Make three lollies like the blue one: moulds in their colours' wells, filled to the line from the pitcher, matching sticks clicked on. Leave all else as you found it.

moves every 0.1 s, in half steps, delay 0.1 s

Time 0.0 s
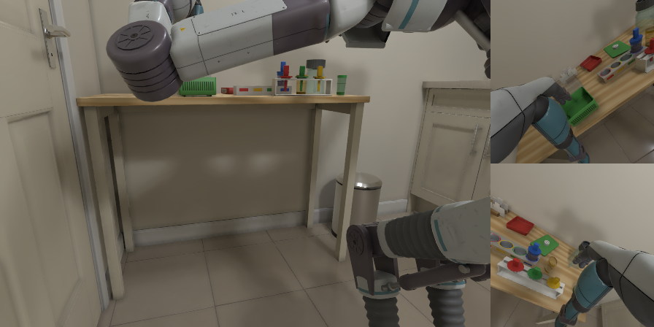C515 R584451549499600501484499599119t521486652i530630654m506630655e702414535 L456467503500600500517500401119t521514652i530370654m506370654e451489394

hold
R495506507500504500500t500503501i500497501m500496500 L497502503500494500500t500497501i500503501m500504500
R489514515500512500500t500507501i500493501m500493500 L490504506500486500500t500493501i500507501m500507500
R483522523500518500500t500510501i500490501m500490500 L481506511500476500500t500490501i500510501m500510500
R478524527502520499500t500510500i500490500m500490500 L475506517501466502500t500490500i500510500m500510500
R480524528502520499500t500510500i500491500m500490500 L473508518501462502500t500490500i500509500m500511500
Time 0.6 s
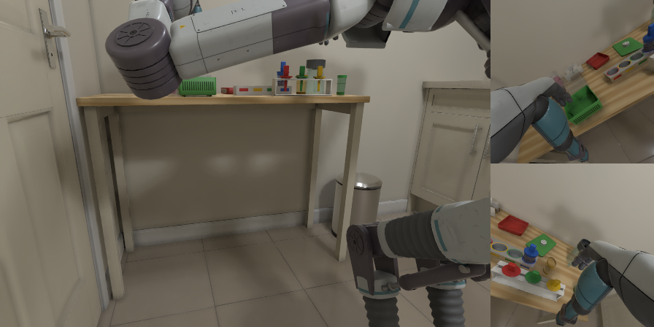C515 R582454553499600500493500600104t522496653i530620655m506621654e699414536 L453468505500600500529500404104t522504653i530380655m506379654e450488394

R481524527502520499500t500510500i500491500m500490500 L473508518501462502500t500490500i500509500m500511500
R481524527503520500500t500510500i500490500m500489500 L472508516500462503500t500490500i500510500m500511500
R480526528503520500500t500511500i500490500m500489500 L472508516500462503500t500489500i500510500m500510500
R480526528502520499500t500511500i500490500m500489500e463498506 L472510516501462502500t500489500i500510500m500510500
R480526528502520499500t500510500i500490500m500489500e463500506 L472508519501462502500t500490500i500510500m500510500
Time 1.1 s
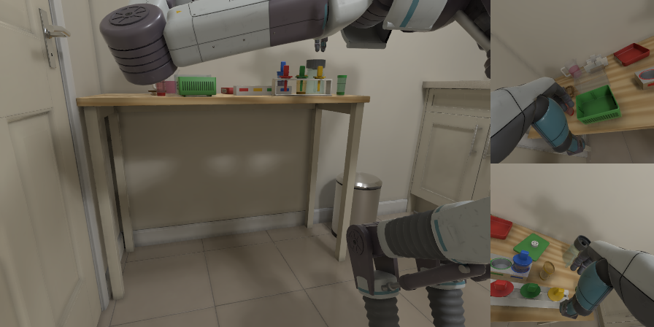C515 R577460560500600501511499599072t521512653i530604655m506604655e689416539 L446470510499600500560501420072t522488653i530396655m506396654e448482394

R480524525503520500500t500508500i500496500m500495500e463494503 L472508519501462502500t500492500i500504500m500505500
R480526525503520500500t500502500i500495500m500496500e461478497 L473506518500462503500t500498500i500505500m500504500
R482522529502520499500t500502500e461472494 L472508516500462503500t500498500
R481524527502520499500 L472508516501460502500
R480524528503520500500t500509499i500493499m500496499 L472510516501460502500t500490499i500507499m500504499
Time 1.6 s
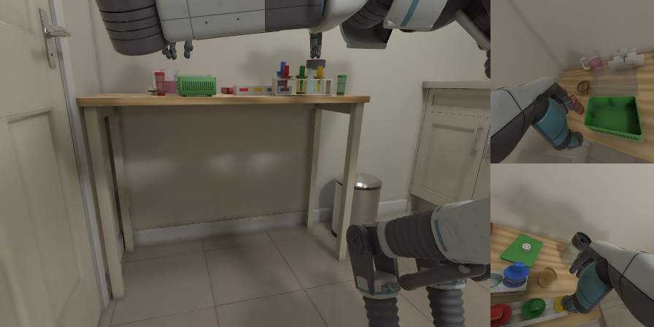C515 R572467567501600502529498596054t522520653i530594655m506595655e679412539 L439472514498600500583502445054t522480653i530405655m506405654e446469396

R478526527503520500500t500499500i500499500m500499500e456498501 L473508518501462502500t499500500i500501500m500501500
R480524528502522499500t500499500i500502500m500501500e455480494 L472508519501462502500t500501500i500498500
R481524527502522499500e457480493 L473508518500462500500
R480524525503520500500m500501500 L472506516498462501500m500499500
R481526527501520502500 L473508518500462503500
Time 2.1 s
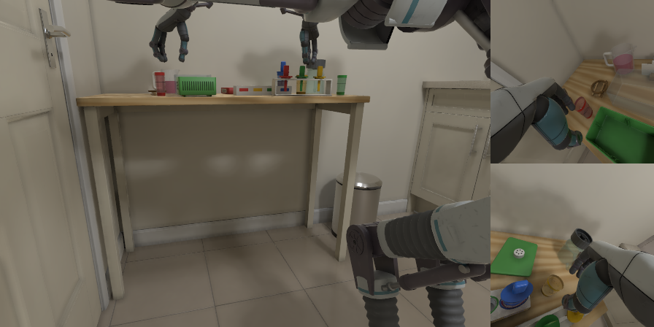C515 R567473574502600503547497588052t521522653i530594655m506594654e668411539 L431474519498600500597502477051t521478653i530406655m506406654e444448400

R481522527501518502500 L473506521501462502500
R484522524502516499500 L473508518501462502500
R488514516502512499500 L472506516501462502500
L471508515501462502500
L472508516498462501500
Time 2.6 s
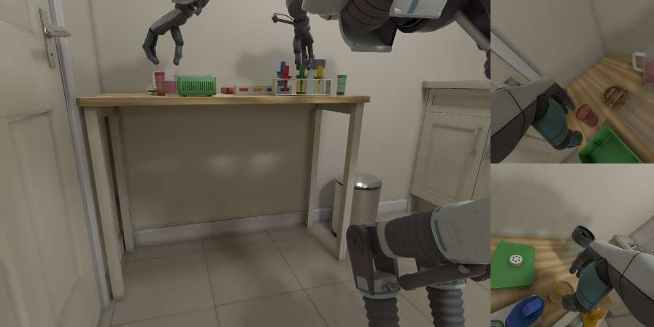C515 R563478580503600503559496581052t521522653i530594655m506594654e658415540 L424477524497600499599503512052t522478653i530406655m506406654e447426410

L473506518498462501500
L478506517500468503500
L481506511501476502500
L487502506500486500500
L494500502500494500500
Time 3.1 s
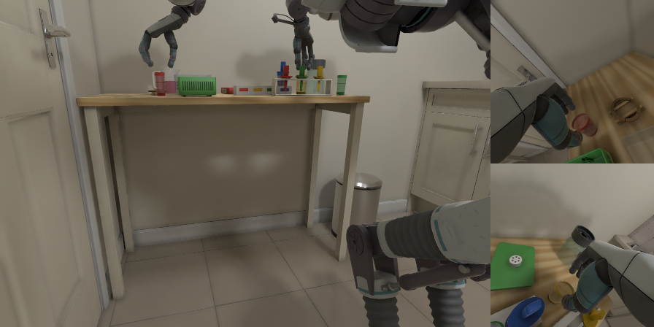C515 R563478580502600503559496581052t521522653i530594655m506594654e658415540 L418478528497600498592504539052t522478653i530406655m506406654e451415424

R500500500
hold
hold
R500502500
R500516500
R500534500e495512504
